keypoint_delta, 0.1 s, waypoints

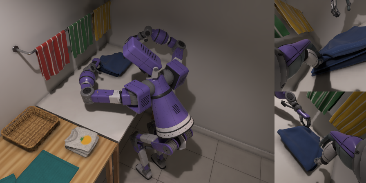R 0 1039 1637, -16 98 8, -98 -17 8, 50, tips 15 14 124, 21 79 125, 4 79 125, -13 79 122. L -263 1156 1521, 10 82 56, -14 57 -81, 0, tips 16 -45 121, 16 -60 126, 4 -56 124, -13 -53 122. Base. Camera 2032, 4 69 72, 100 -5 0

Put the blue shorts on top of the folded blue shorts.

R501500499495499501504500501t500500500i500500500m500500500r500500500 L492494504500500501500500501t504476486i504523490m501507497r500501500 B499500500
